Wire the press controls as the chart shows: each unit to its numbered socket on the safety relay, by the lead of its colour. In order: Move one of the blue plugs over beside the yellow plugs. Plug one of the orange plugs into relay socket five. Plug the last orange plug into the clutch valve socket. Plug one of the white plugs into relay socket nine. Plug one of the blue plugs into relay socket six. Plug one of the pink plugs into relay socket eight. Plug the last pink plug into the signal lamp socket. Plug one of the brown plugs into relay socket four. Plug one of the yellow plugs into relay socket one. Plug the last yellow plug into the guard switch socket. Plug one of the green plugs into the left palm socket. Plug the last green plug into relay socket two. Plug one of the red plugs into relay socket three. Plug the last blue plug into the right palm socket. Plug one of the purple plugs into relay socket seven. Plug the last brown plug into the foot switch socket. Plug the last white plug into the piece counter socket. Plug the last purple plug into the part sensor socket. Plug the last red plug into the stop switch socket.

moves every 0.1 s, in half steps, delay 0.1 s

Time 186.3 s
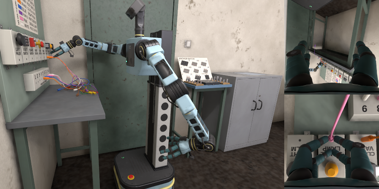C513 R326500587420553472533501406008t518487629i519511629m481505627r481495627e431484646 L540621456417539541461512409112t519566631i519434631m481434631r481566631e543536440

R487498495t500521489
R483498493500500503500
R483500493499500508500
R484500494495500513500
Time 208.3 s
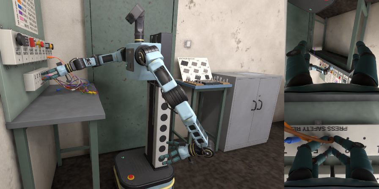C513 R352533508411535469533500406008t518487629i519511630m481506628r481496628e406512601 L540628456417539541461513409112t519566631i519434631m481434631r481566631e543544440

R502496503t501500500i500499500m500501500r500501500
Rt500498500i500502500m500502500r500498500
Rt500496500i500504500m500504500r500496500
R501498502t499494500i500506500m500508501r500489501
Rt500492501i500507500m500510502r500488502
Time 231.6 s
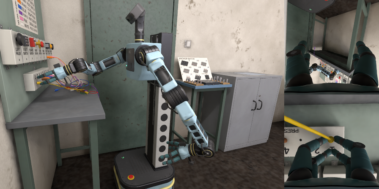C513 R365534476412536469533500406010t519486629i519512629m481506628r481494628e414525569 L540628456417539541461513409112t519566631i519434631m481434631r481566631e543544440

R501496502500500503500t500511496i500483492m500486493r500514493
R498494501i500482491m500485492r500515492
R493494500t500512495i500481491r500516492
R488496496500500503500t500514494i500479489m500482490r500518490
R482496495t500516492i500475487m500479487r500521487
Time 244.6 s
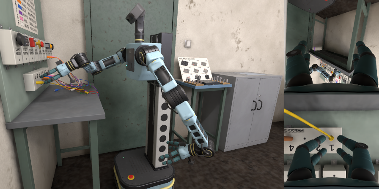C513 R369532477416545471533500406026t519479631i519521631m481521631r481479631e414523568 L540628456417539541461513409112t519566631i519434631m481434631r481566631e543544440

R474504494495500513500
R483502497497500510500
R493500500
hold
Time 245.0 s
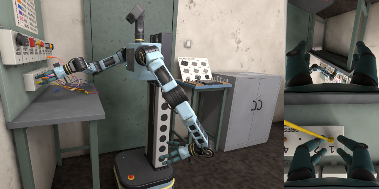C513 R364533476412537470533500406026t519479631i519521631m481521631r481479631e414524568 L540628456417539541461513409112t519566631i519434631m481434631r481566631e543544440

hold
Rt500506500i500494500m500495500r500505500
Rt500504500i500496499m500497500r500503500
Rt500511497i500483494m500484495r500516495
Rt500505500i500495500m500496500r500504500
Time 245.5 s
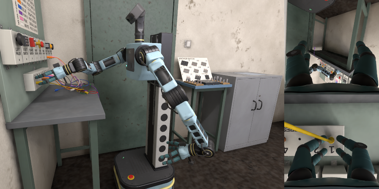C513 R364533476412536470533500406018t519483631i519517631m481518631r481482631e414524568 L540628456417539541461513409112t519566631i519434631m481434631r481566631e543544440

Ri500497501m500497501r500503501
Rt500497501i500504501m500500502r500500502
Rm500498501r500502501
Rt500509497i500488495m500490496r500510496
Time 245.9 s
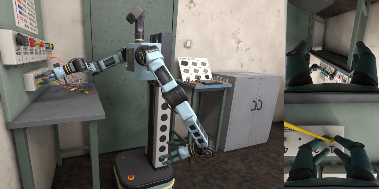C513 R364533476412536469533500406013t519486631i519514631m481513631r481487631e414524568 L540628456417539541461513409112t519566631i519434631m481434631r481566631e543544440

Rt500520492i500472487m500476487r500524487
Rt500527485i500462476m500467476r500533476
Rm500472479r500528479
Rt499525486m500473480r500527480
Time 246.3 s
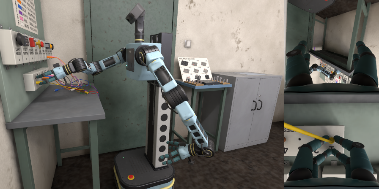C513 R364534476412536470533500406007t519488630i519511630m481505628r481495628e414524568 L540628456417539541461513409112t519566631i519434631m481434631r481566631e543544440

Rt499521489i500468480m500476484r500524484
Rt499516493i500476487m500484491r500516491
Rt500510497i500483493m500491496r500509496
Rt500511496
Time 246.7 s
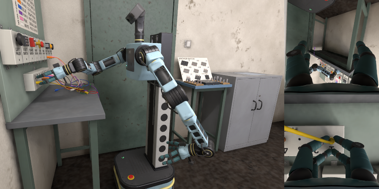C513 R364534476412536469533500406007t519489630i519511630m481505628r481495628e414524568 L540628456417539541461513409112t519566631i519434631m481434631r481566631e543544440

hold
Rt500511495i500483492m500491495r500509495
Rt500510496i500484493m500492496r500508496
Ri500485493
Rt500509496m500493496r500507496
Rr500507497
hold
R498498501
R497498502498500501500
R497498502t500510496i500484493m500492496r500508496
R496498501t500513495i500481491m500488494r500512494
R492498499t500515493i500477488m500485491r500515491
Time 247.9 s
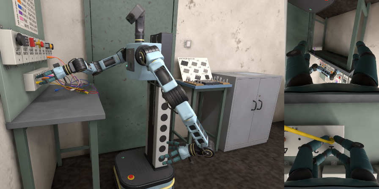C513 R364533476412536469533500406008t519488630i519512630m481506628r481494628e414524568 L540628456417539541461513409112t519566631i519434631m481434631r481566631e543544440

R489496498498500504500t500517492i500474486m500482489r500518489
R486496498t499519490i500472483m500479487r500521487
R483496497497500507500t499522489i500468480m500476484r500524484
Rt499523487i500466477m500473481r500526481
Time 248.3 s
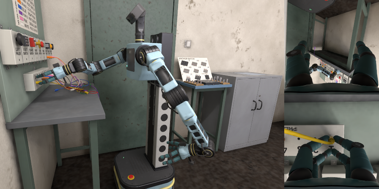C513 R364533475412535469533500406007t519488630i519511630m481505628r481495628e414524568 L540628456417539541461512409112t519566631i519434631m481434631r481566631e543544440

Rt499524486i500465476m500472480r500527480
Rr500528480
Rt499524487
hold
R486496500
R495496503
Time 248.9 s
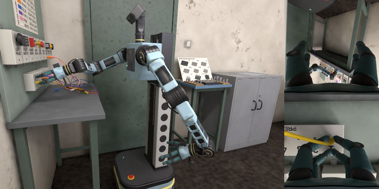C513 R364533475411534469533500406006t519489629i519511630m481505628r481495628e414524568 L540628456417539541461512409112t519566631i519434631m481434631r481566631e543543440

R505496507
R505496507
hold
R503494505
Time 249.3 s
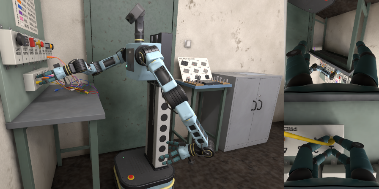C513 R364533476411534469533500406006t519489629i519511630m481505628r481495628e414525569 L540628456417539541461513409112t519566631i519434631m481434631r481566631e543543440

hold
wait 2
Rt500513494i500480490m500485491r500515491
R502494503t500499500i500499500m500501500r500501500
Rt500498500i500502500m500502500r500498500
